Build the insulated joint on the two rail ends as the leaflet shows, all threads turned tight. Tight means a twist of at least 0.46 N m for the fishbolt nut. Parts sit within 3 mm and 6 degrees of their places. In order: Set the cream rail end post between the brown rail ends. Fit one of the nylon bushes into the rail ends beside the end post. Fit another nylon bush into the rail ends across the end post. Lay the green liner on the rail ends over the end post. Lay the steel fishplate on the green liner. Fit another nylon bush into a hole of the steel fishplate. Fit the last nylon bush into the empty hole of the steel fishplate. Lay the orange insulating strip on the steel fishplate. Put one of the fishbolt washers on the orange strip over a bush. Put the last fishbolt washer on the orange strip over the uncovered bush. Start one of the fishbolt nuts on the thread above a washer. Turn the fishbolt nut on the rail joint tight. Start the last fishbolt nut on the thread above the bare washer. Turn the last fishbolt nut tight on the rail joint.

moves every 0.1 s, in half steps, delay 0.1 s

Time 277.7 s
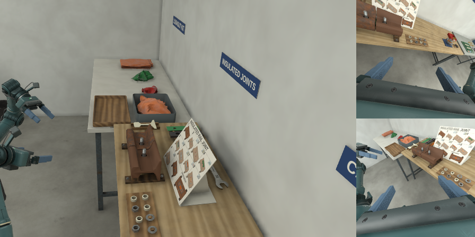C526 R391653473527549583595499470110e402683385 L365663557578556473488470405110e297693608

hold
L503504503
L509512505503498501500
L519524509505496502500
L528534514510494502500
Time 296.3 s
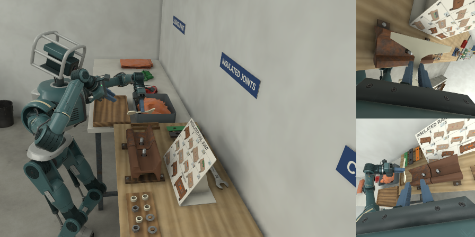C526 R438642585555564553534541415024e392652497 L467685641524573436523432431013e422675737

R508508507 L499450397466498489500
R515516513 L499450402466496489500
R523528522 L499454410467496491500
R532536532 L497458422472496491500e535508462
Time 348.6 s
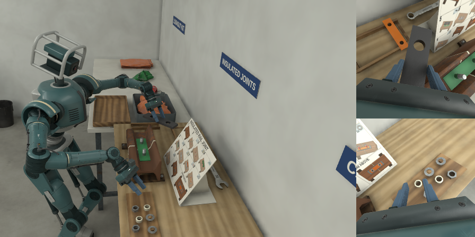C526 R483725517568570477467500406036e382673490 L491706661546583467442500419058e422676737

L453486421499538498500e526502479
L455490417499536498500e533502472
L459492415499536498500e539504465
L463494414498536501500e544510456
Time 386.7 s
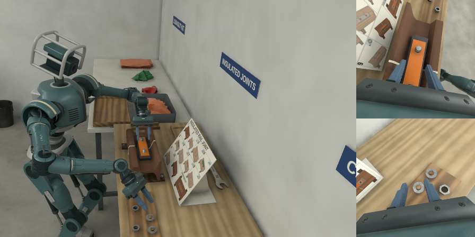C526 R494733499565571471459500409051e389678493 L474709612516581444404500473050e442685712

R507516497 L509436582493474494500
R502508499 L509444591491470495500
L508448593491470495500e441468578
L508448595493470494500
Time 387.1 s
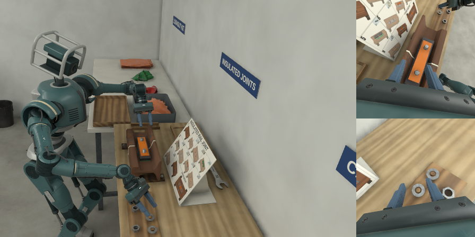C526 R496736498565571471459500409052e390679494 L476695630530577444411501454050e432679728

L508448595493470494500
L508450595491470495500
L507452598491472495500
L505452597493472494500
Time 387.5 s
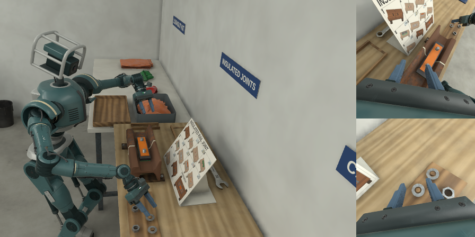C526 R496736498565571471459500409052e389679494 L477684651546572448424501435050e416672741

L504454595493474494500
L504458586494476496500
L504468566497482497500
L502480543497488499500
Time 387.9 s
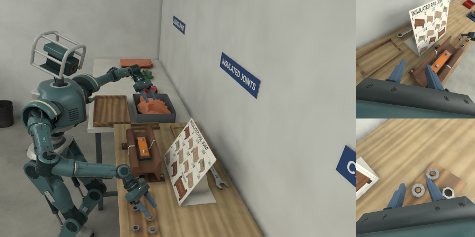C526 R496736498565571471459500409052e389679494 L478674670558567454438500422050e401667748

R500502500 L501490522499494498500
hold
L500500500500500500500
hold
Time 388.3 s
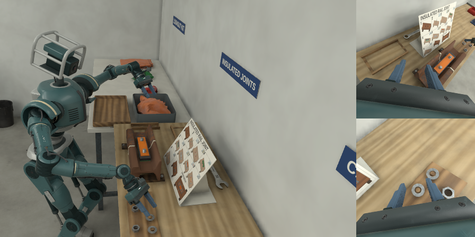C526 R496736498565571471459500409052e389679494 L478672675560567456441500419050e398666749

hold
R500508500
R501516502500502500500
R501526502
R500532500
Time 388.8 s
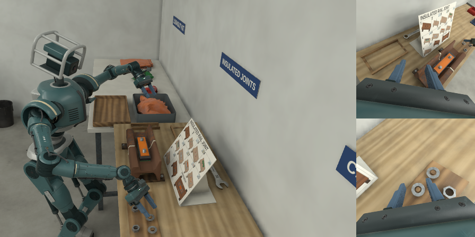C526 R496739498564571471458500409052e390681495 L478672675560567456441500419050e398666749

R499532498
R500526500e506504504
R498520501
R500510500
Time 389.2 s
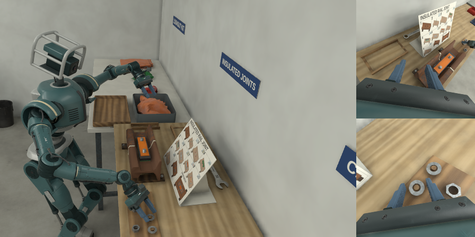C526 R496745498565571471458500409052e391682496 L478672675560567456441500419050e398666749

R500506500
hold
hold
R500500500500500500475
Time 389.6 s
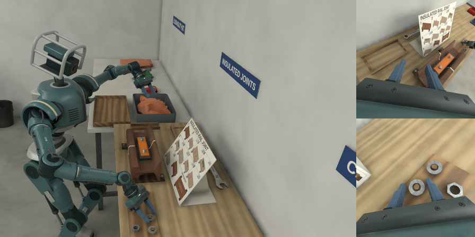C526 R496745498564571471458500409052e391682496 L478672675560567456441500419050e398666749

hold
hold
hold
hold
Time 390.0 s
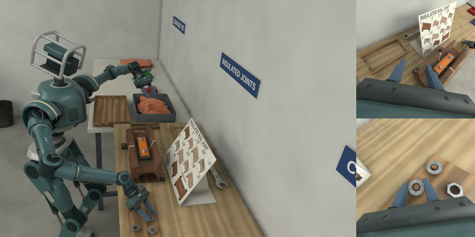C526 R496745498564571471458500409038e391682496 L478672675560567456441500419050e398666749

hold
R500492500
R498480501
R498462510500498500500
R498448525500494500500
R496442550498490501500
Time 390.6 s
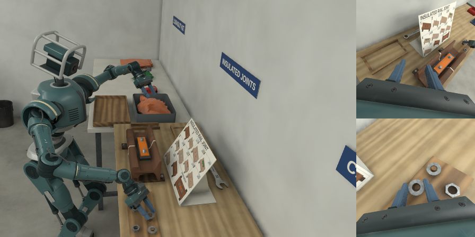C526 R495740500565571472460500409038e390680495 L478672674560567456441500419050e398666749

R491444572500486500500
R489448586500484500500
R490452593500482500500e507478501
R489454597500480500500
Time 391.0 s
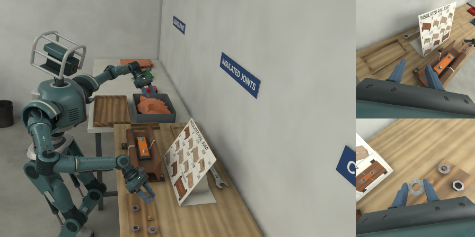C526 R493728516567571478469500405038e390676494 L478672675560567456441500419050e398666749

R487456596501480502500
R484458595501480502500
R485458597500480500500
R484464600500480500500e527486516
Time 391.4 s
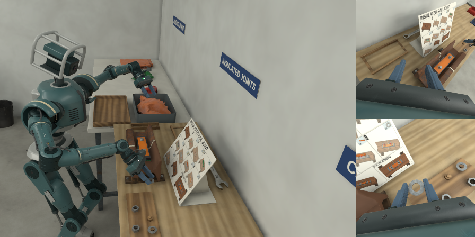C526 R490718537570571489484500401038e394673496 L478672674560567456441500419050e398666749

R483470602500480500500e531486519
R481480603500480500500e535490524
R479486604500480500500e536494525
R478490605501478502500e537494529
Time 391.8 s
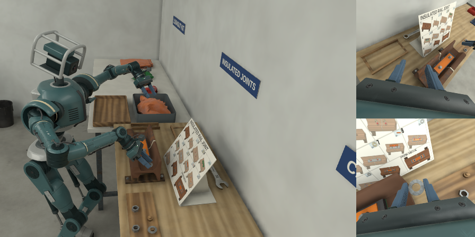C526 R486712559571571499499500400038e402671501 L478672675560567456441500419050e398666749

R476490606501478502500
R475492604500480500500
R476496601500480500500
R478506591500482500500
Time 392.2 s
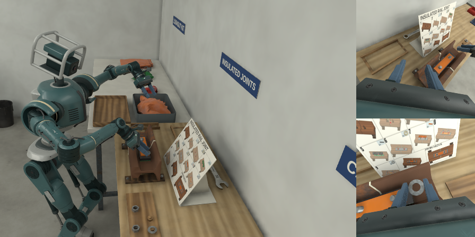C526 R481711581569571510515500401038e411671509 L478672675560567456441500419050e398666749

R482516576502484499500e529508535
R487522548502490499500e518508525
R493524523500494500500
R497518508
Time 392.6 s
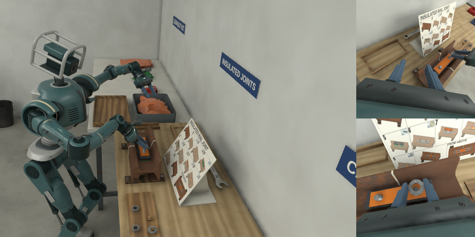C526 R478714595568571517524500403038e415673515 L478672675560567456441500419050e398665749

R500510500
hold
hold
hold
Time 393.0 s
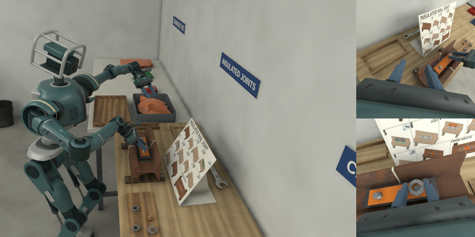C526 R477716596568571517525500403038e415673515 L478672675560567456441500419050e398665749

R500502500
R500506500
R500512500
R500514500
R500516500
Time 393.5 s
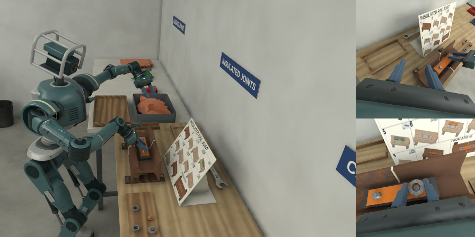C526 R477718596568571517525500403038e415675515 L478672675560567456441500419050e398665749

R500518500501500502500
R500516500
R500510500
hold
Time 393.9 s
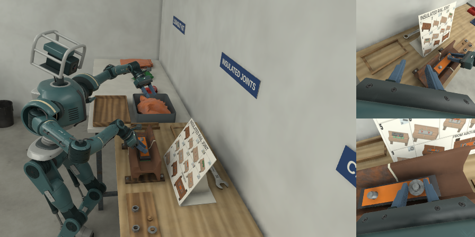C526 R477721596568572518525500403038e415676515 L478672675560567456441500419050e398665749

hold
R500500500
hold
R500500500500500500510
R500500500500500500508
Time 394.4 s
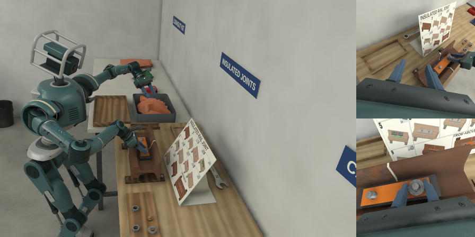C526 R477721596568572518525500403043e415677515 L478672675560567456441500419050e398665749

hold
hold
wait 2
R499484498
R502468495
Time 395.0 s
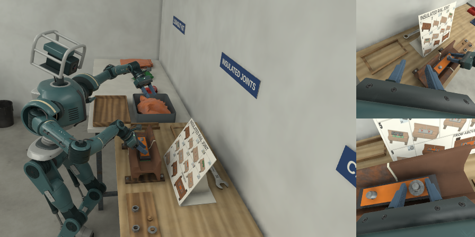C526 R477720596568572518525500403046e415676515 L478672675560567456441500419050e398665749

R507456477500504500500
R511456457500508500506
R519468430500514500500e473476464
R525488405500518500500e464482459
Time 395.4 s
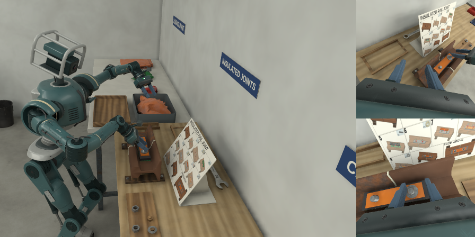C526 R480712587569572514519500402052e411671510 L478672675560567456441500419050e398666749

R528500393500520500500
R529506390499522498500
R525512387499522498500
R525514387500520500500
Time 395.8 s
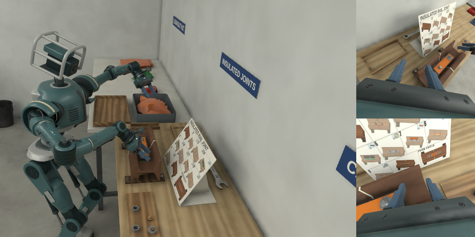C526 R486713563570571502503500400052e402671501 L478672675560567456441500419050e399667749

R524514390500520500500e464502475
R523518391500522500500e468502479
R523522391500522500500e472502482
R521526392500520500500e475504485
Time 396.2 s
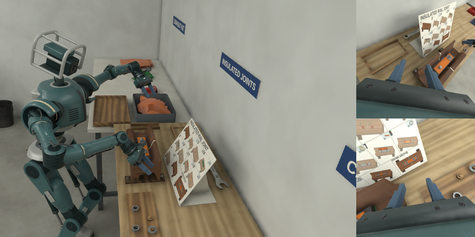C526 R491717539570571492488500401052e394672496 L478672675560567456441500419050e398666749

R520528390499520498500
R518528391499522498500
R516530391500522500500
R517530393500520500500
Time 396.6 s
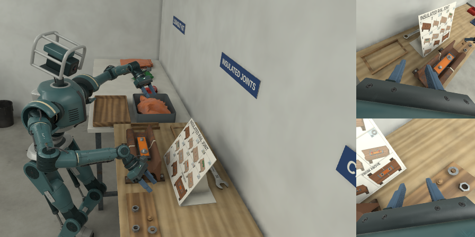C526 R495723515568571481472500404052e390674494 L478672675560567456441500419050e399667749

R514530392500520500500
R513530393500522500500e501504502
R512530398499522498500
R512530406499518498500
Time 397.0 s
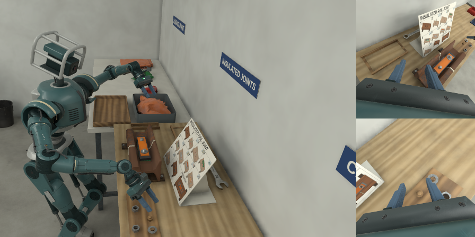C526 R498730492564571470457501410052e390676494 L478672675560567456441500419050e398666749

R508530430498514501500
R503526454498510501500
R502516481
R502508495
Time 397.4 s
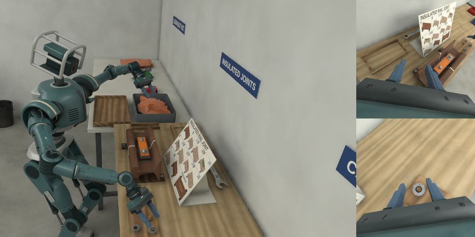C526 R499735481561571465451500413052e392679496 L478672675560567456441500419050e398666749

R500504500
hold
hold
hold
R500508500
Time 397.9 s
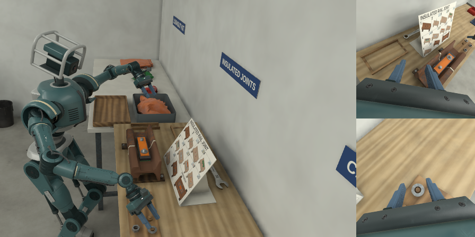C526 R499736481561571465451500413052e393679496 L478672675560567456441500419050e398666749

R501516502
R501526502
R501532502
R501532502
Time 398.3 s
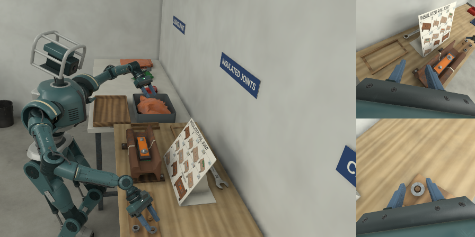C526 R499741481561571465451500413052e393681497 L478672675560567456441500419050e398666749

R501528502
R500518500
R499512498
hold
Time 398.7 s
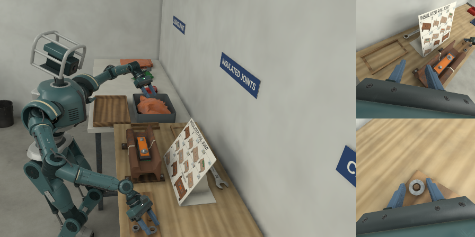C526 R500745481561571465451500413052e394683498 L478672675560567456441500419050e398666749

hold
R501500502502498499475
hold
R499500498500500500500
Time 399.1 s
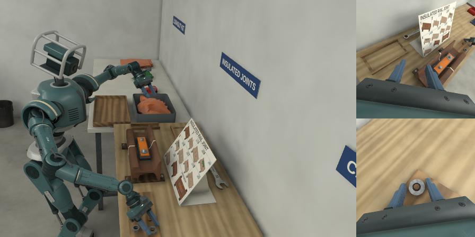C526 R500746481562571466452501412041e394683498 L478672675560567456441500419050e398666749

hold
R500500500
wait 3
R500490500
R499478503
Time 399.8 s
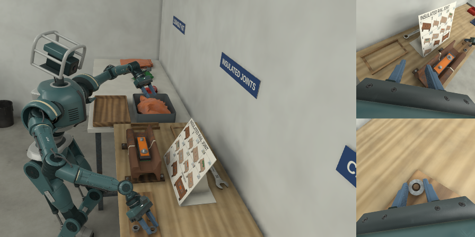C526 R500745481562571466451500413038e394683497 L478672675560567456441500419050e398666749

R494460511500498500500
R487450526500496500500e479472483
R477448550500492500500e473470479
R467452572500488500500
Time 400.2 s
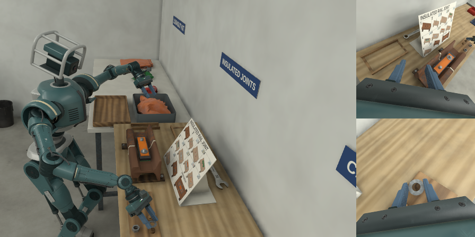C526 R498736485563571467453500412038e390678494 L478672675560567456441500419050e398666749

R461456584500486500500
R459458589501486502500
R457460594501486502500
R456460595500484500500
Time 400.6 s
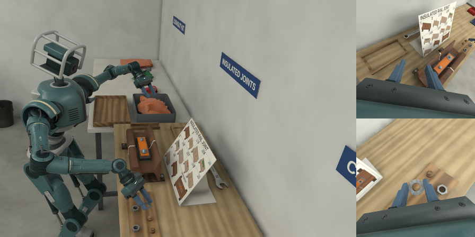C526 R489727503565571474463500407038e383675491 L478672675560567456441500419050e398666749

R457460592500484500500e489482494
R457462592501484502500
R456462595501484502500
R455462593501486502500
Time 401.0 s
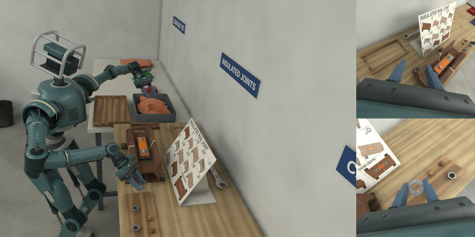C526 R479718524568571482474500404038e381672490 L478672675560567456441500419050e398666749

R456462591501486502500
R460466582502486499500
R469476562502490499500
R481484540501494502500e513490505
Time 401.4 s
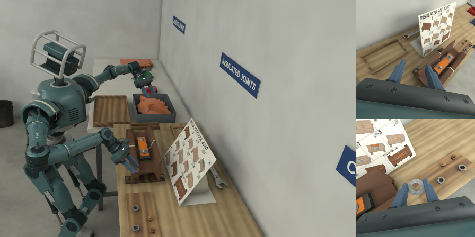C526 R470710542570571489484501401038e384670491 L478672675560567456441500419050e398666749

R491492519e507488501
R499498507500498500500
hold
hold
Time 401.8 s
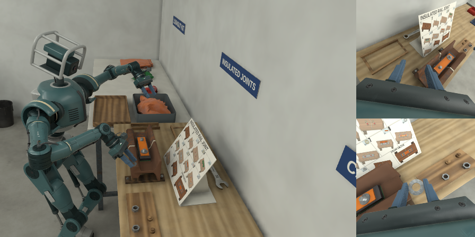C526 R468709546569571491486501401038e385669491 L478672675560567456441500419050e398666749

hold
B498500507
B495499518
B492499532
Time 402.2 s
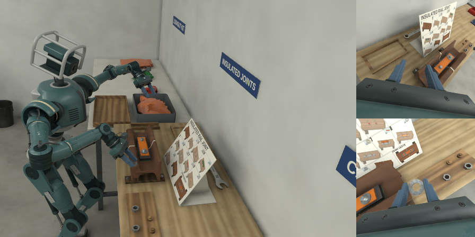C526 R470709549570571492488501401038e387669492 L476672677561567457443500418050e394666750

B489498544
B487497554
B484497563
B483497570
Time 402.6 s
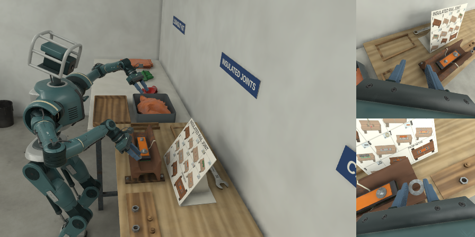C526 R474709568570572503504501400038e401669499 L460672696567567467456500410050e368666755

R498498501 B482496574
B481496576
B481496575
B482496571
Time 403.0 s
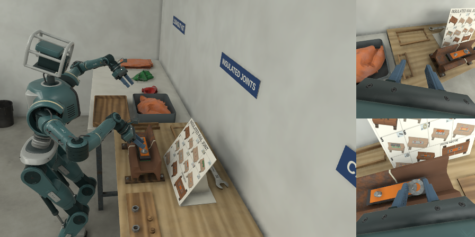C526 R474709596567571519526501404038e419669512 L432672718573567483478500403050e329666754

B484496567
B486497559
B488498549
B490498537
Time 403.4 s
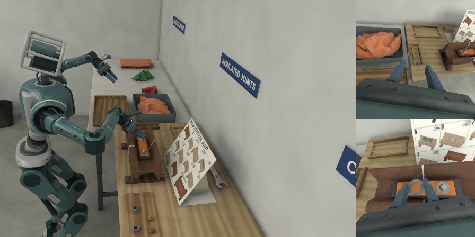C526 R470709618563571531543501410038e431669526 L406672730575567497496500400050e299666748

B493499526
L502500499 B497500512
hold
hold
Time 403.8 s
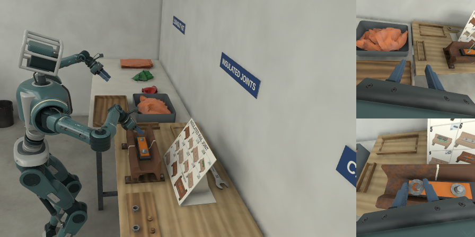C526 R468709624561571534548501412038e434669530 L399672733575567500500500400050e291666745

hold
hold
hold
hold
R503506503
